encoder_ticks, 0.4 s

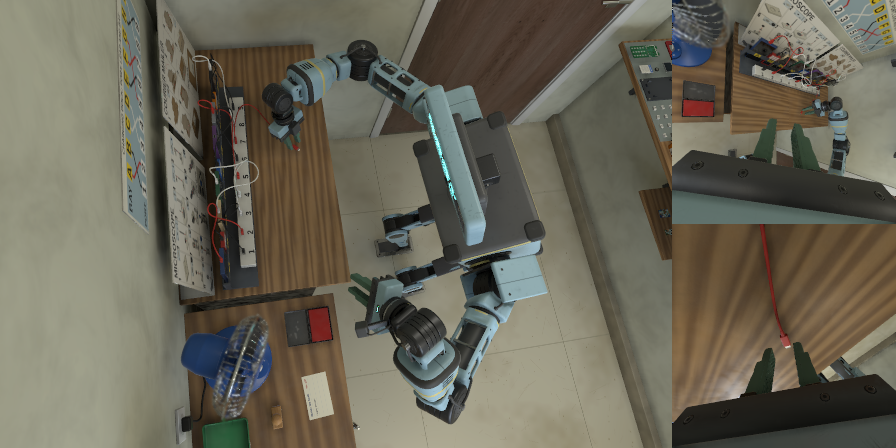R joints 99 60 -64 89 98 -100 -99, 499 -365 38, -20 26 -94, -79 -62 0, 27. L joints 128 45 -39 101 106 -97 -121, 477 186 429, 36 -63 -69, -25 -78 58, 22. Torso joints 356. Base. Camera 669 304 1436, -17 -25 -95, -97 22 11
3171,2732,1316,3065,3163,914,919,27,3501,2558,1606,3197,3257,948,674,22,356,0,0,2048

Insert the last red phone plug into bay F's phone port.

3156,2730,1305,3078,3122,928,873,27,3501,2558,1606,3196,3257,948,675,22,356,0,0,2048
